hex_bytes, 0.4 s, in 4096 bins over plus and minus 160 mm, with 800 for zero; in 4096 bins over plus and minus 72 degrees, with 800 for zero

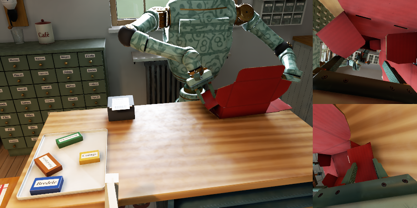R 230 512 1053, 43 89 -17, -90 40 -18, 47. L 458 495 1130, -96 20 -20, 20 -1 -98, 110. Base. Camera 593, -1 45 89, 100 2 0

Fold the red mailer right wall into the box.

80080080080080080093782D80380A800800800000800800800
